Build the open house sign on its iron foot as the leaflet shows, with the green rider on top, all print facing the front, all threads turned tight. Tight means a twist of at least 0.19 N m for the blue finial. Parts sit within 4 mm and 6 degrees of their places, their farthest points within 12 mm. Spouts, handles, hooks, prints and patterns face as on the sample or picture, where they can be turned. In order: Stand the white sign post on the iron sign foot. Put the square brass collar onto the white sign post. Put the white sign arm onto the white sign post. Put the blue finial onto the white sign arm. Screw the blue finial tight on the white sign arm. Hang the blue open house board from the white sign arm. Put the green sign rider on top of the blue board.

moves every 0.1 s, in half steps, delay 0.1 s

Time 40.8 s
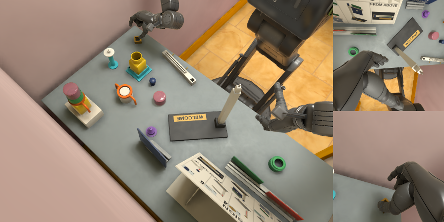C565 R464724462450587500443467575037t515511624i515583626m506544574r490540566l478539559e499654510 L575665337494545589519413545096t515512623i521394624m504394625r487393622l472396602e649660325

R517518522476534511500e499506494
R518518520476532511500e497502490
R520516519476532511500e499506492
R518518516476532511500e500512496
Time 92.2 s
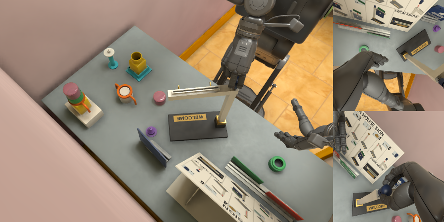C565 R554661354508600497456501410021t516527624i525562625m506565624r490542556l478542551e497611427 L586665324476545586510413548096t515512623i521394624m504394625r487393622l472396602e660660327

R500508504
R500510504
R500508502
hold
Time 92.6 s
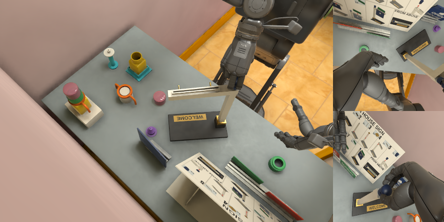C565 R554663354508600497456501410021t516527624i525562625m506565624r490542556l478542551e497612427 L586665324476545586510413548096t515512623i521394624m504394625r487393622l472396602e660660327

hold
R500498504
hold
R500496504500504500500
R500498504502526500500
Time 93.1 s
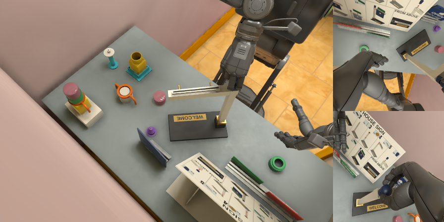C565 R554663354508600497456501410021t516527624i525562625m506565624r490542556l478542551e497612427 L586665324476545586510413548096t515512623i521394624m504394625r487393622l472396602e660660327

R500498504504556499500
R500498502506588499500i498492498m500494499
R502498502508608497500e582468440
R502498502510618497500e596462443
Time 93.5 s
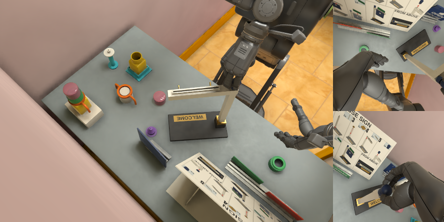C565 R553663354508600497423504436021t515528624i524562625m506565625r490542556l478542551e508607418 L586665324476545586510413548096t515512623i521394624m504394625r487393622l472396602e661660327

R500498504510620497500e598458454
R500498504510622497500e581494449
R500498504508622497500
R500498504510622497500
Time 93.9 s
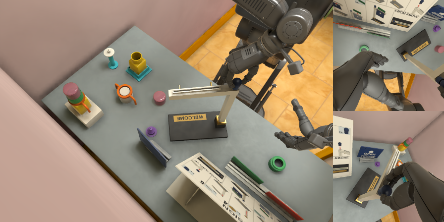C565 R554663354508600497400508502021t515527624i524562625m506565625r490542556l478542551e521603411 L586665324476545586510413548096t515512623i521394624m504394625r487393622l472396602e660660327

R498498504510622497500e558506469
R500498504508620497500e559490481
R500498504506620497500e548488488
R501498504507620495500e524504489
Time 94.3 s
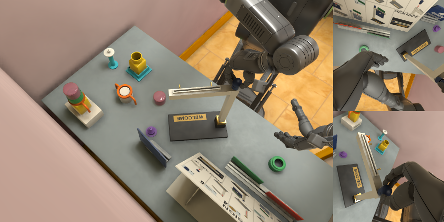C565 R553663354507600498434506575021t515527624i524562625m506565625r490542556l478542551e532605404 L585665324476545586510413548096t515512623i521394624m504394625r487393622l472396602e660660327

R500498502507622495500e487526490
R500498502509620495500e446548495
R498500504509620495500e412560507
R497498506509622495500e398552524
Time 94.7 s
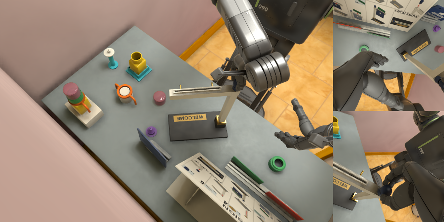C565 R554663354508600497520501598021t515527624i524562625m506565625r490542556l478542551e526612403 L586665324476545586510413548096t515512623i521394624m504394625r487393622l472396602e660660327

R497498506508622497500
R499498506508622497500
R501498504508622497500
R501498504509624495500
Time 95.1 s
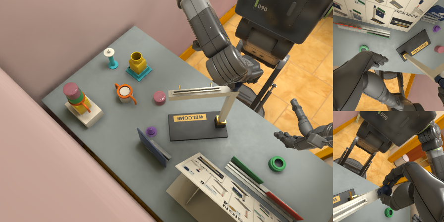C565 R553663354507600498585495552021t515527624i524562625m506565626r490542556l478542551e508613415 L585665324476545586510413548096t515512623i521394624m504394625r487393622l472396602e660661327

R501498504509622495500
R500498504508622497500
R501500504506622497500e489418589
R501500504506622497500
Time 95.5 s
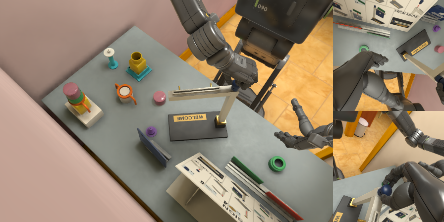C565 R553663354507600499598492483021t515528624i524562626m506565626r490542556l478542551e500607428 L586665324476545586510413548096t515512623i521394624m504394625r487393622l472396602e661661327

R501500506506614497500t504515496i498491497m500493497
R499498506504576499500
hold
hold
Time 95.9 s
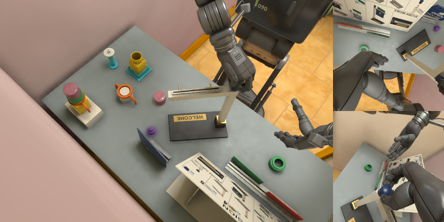C565 R554663355508600498561493421021t516528624i524563626m506565625r490542556l478542551e508586440 L586665324476545586510413548096t515512623i521394624m504394625r487393622l472396602e660660327

hold
R498498504498500500500
hold
hold
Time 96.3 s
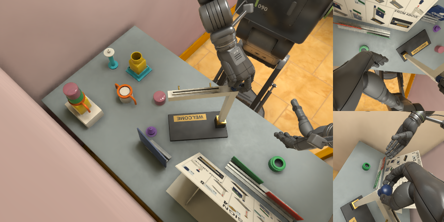C565 R553663354508600497560493420021t516528624i524563626m506565625r490542556l478542551e508586441 L585665324476545586510413548096t515512623i521394624m504394625r487393622l472396602e660660327

hold
hold
R500500504500500500500t501511497i499493498m500495498
Rt500504499i499498499m500498499
Rt500499500i500501500m500501500
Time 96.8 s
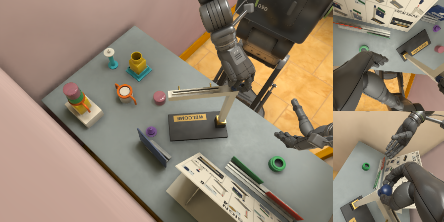C565 R554663354508600497560493420023t516527624i524563626m506565625r490542556l478542551e508586441 L586665324476545586510413548096t515512623i521394624m504394625r487393622l472396602e660660327

R500498504500496500500t500499500i500501500m500501500
R500498502498472502500t500498500i500502500m500502500
R500498502496444501500t500498500i500502500m500502500
R498498502494414501500t500494500i500507500m500506500r500499501l500499501
R496498501492394501500i500507500m500504500r500497503l500500503
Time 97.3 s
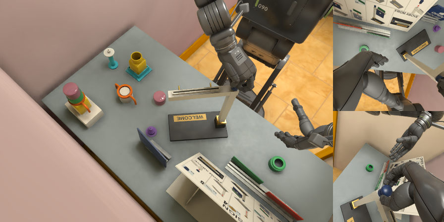C565 R554663355507600498578493437028t516524624i524566626m506568626r490542556l478542551e501597436 L586665324476545586510413548096t515512623i521394624m504394625r487393622l472396602e660660327

R498498502490382503500t499497500r500498506l500499504
R501498504490378503500t499500500l501497504
R503498506490376503500l501498505
R503498504492378503500t500501500r500500502
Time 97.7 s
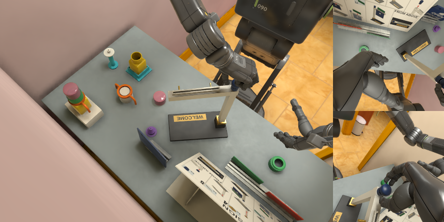C565 R553663354507600497600493501037t515520624i524572626m506571626r490540561l478540555e500610424 L585665324476545586510413548096t515512623i521394624m504394625r487393622l472396602e660660327

R501498504491378505500t500501500r500500502
R500498504491378505500i500499500r500500502l500500502
R499498506491386505500r500500502
R501498506493394505500r500500502e588478458
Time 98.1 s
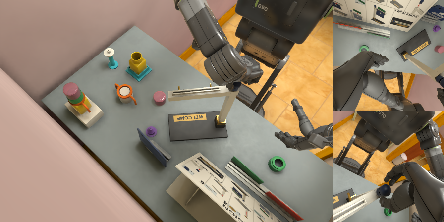C565 R553663354508600497568497574035t515522624i524572626m506571626r490540564l478539559e514617408 L586665324476545586510413548096t515512623i521394624m504394625r487393622l472396602e661660327

R501498504491398505500e599436478
R500496504491394505500e600424492
R500496504491386505500
R499498506491380505500e526474505
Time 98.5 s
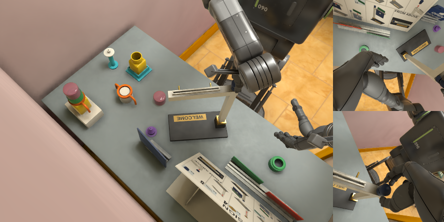C565 R554663354508600497493503600035t515522624i524571626m506571626r490540566l478539560e534606403 L586665324476545586510413548096t515512623i521394624m504394625r487393622l472396602e660661327

R498498504492378503500e485496508
R496500503490378503500e458508511
R498498502490380503500e454504516
R500496502490380503500
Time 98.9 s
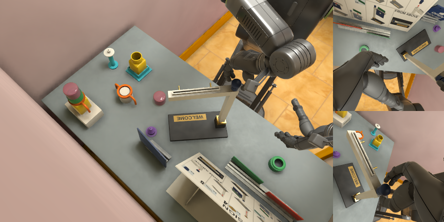C565 R553664355508600498429507570035t515522624i524571626m506571626r490540566l478539560e530605405 L586665324476545586510413548096t515512623i521394624m504394625r487393622l472396602e660661327

R502496502490380503500e457472541
R501498504489380505500
R500498504489380505500
R500498504492378503500
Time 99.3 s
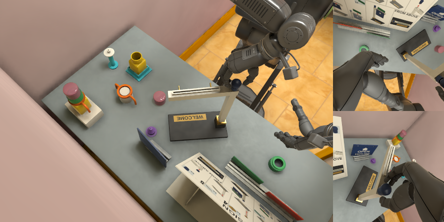C565 R554663354508600498400508496035t515522624i524571626m506571626r490540566l478539560e520602412 L586665324476545586510413548096t515512623i521394624m504394625r487393622l472396602e660661327

R498498504492378503500
R498498504490380503500
R500498504492400503500
R500498504494442501500
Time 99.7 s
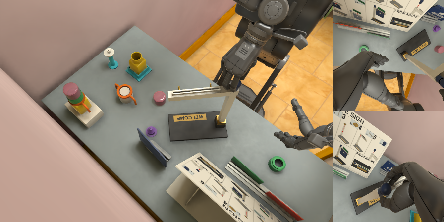C565 R553663354507600497443502418035t515522624i524571626m506571626r490540566l478539560e500607427 L585665324476545586510413548096t515512623i521394624m504394625r487393622l472396602e660661326

R502498502498480500500
R502498502
hold
Rt500502500i500496500m500497500
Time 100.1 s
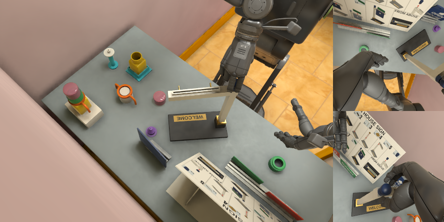C565 R554663354507600497457501410035t515522624i524571626m506571626r490540566l478539560e498608428 L586665324476545586510413548096t515512623i521394624m504394625r487393622l472396602e660661327

R496498501t500505500i500494500m500494500
R496498498i500494500
Rt500504500i500494500m500494500
Rt500501500i500494500m500494500
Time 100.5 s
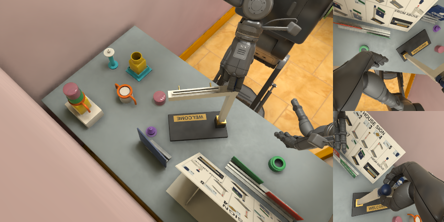C565 R553663354508600497456501410026t515525624i524566626m506567626r490540566l478539560e498608428 L586665324476545586510413548096t515512623i521394624m504394625r487393622l472396602e660661326

Rt500499500m500499500
Rt500507499i499497499m500498499l501500499
Rt501514497i499496498m500496498r500500497l501500497
R500500504502512500500t502519495i499494497m500493497
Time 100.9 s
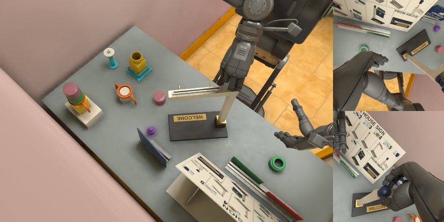C565 R553663354508600497456501410024t515524625i524562626m506564626r490540566l478539560e498608428 L586665324476545586510413548096t515512623i521394624m504394625r487393622l472396602e660661327

R500500504502538498500t502517495i499493497r500500497l501500497
R500498502504568499500t502517496i498491498m500491497r500500497l501501497
R502498502506592497500i498491498
R502498502508606497500r500500497l500500498
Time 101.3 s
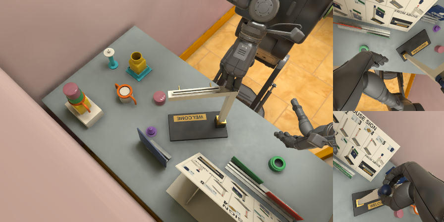C565 R553663354508600497437503422022t515527624i524563625m506564626r490540562l479539556e503606424 L585665324476545586510413548096t515512623i521394624m504394625r487393622l472396602e660661327

R501500504510610497500t502517495r500501497l500500498
R499500506508600499500e576484453
R499498506506574499500r500501498l500501498
R499498506504550499500
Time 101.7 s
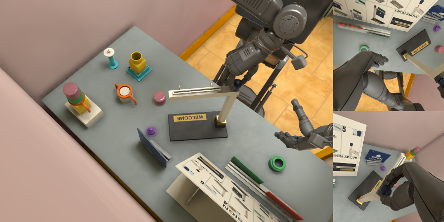C565 R553663354507600497401507488022t515526625i524562626m506563626r490541558l479540553e520602412 L586665324476545586510413548096t515512623i521394624m504394625r487393622l472396602e660661326

R500498504504538499500e519516478
R500498504504538499500t503518495m499492497r500501499l500501499
R500500502502538498500
R500500502502550498500
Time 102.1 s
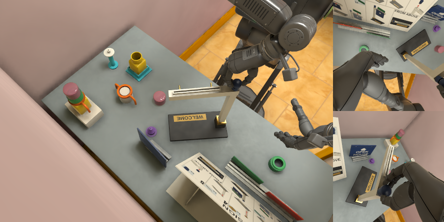C565 R553663354507600498401507513022t515526625i524562626m506563626r490541557l478541552e523604409 L585665324476545586510413548096t515512623i521394624m504394625r487393622l472396602e660661327

R500500504504576497500r500501499
R500500504509598495500e544510473
R500500504509610495500e551498478
R500498502508612497500e550492486
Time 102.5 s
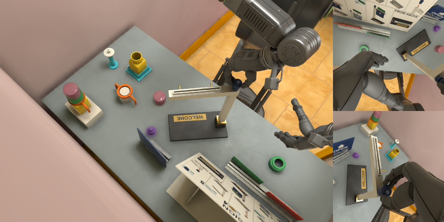C565 R553663354508600498423507564022t515526625i524562626m506563625r490542556l478542551e531605404 L586665324476545586510413548096t515512623i521394624m504394625r487393622l472396602e660660327

R500498504508612497500e536500488
R500498504506610497500
R500500504507612495500e468532494
R500500504507614495500e429552501
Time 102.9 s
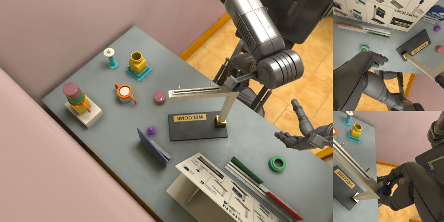C565 R554663354507600498488503599022t515526625i524562626m506563625r490542556l478542551e533607403 L586665324476545586510413548096t515512623i521394624m504394625r487393622l472396602e660661327

R498500504509612495500e410562511
R498500504508612497500e402554528
R498500504508612497500
R499500506506614497500
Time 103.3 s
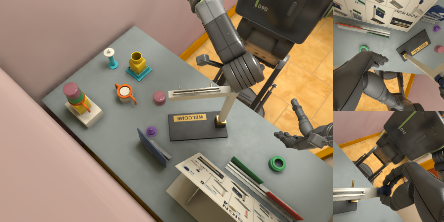C565 R553663354507600498560497580021t515526624i524562626m506563626r490542556l478542551e515616407 L585665324476545586510413548096t515512623i521394624m504394625r487393622l472396602e660661327

R501500506506612497500
R501500506506614497500
R500500504506612497500
R500500504506614497500e455448591
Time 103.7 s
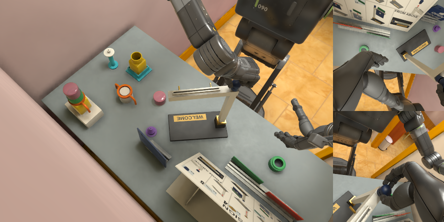C565 R554663354507600498598493516021t515527624i524563626m506564626r490542556l478542551e501611422 L586665324476545586510413548096t515512623i521394624m504394625r487393622l472396602e660661327

R500500504506612497500
R501500506506612497500
R501500506506610497500e542394568
R501500506504592497500
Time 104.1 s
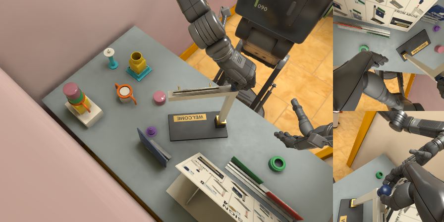C565 R553663354507600498587493452021t515527624i524563626m506564626r490542556l478542551e499601434 L586665324476545586510413548096t515512623i521394624m504394625r487393622l472396602e661661327

R500500504502554498500
hold
hold
hold
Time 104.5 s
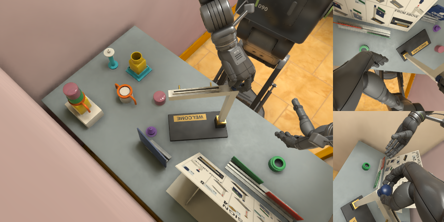C565 R554663354508600498559493420021t515527624i524563626m506564626r490542556l478542551e507587440 L586665324476545586510413548096t515512623i521394624m504394625r487393622l472396602e660661327

hold
hold
Rt501509498i499495499m500495498
Rt500501500i500499500m500499500
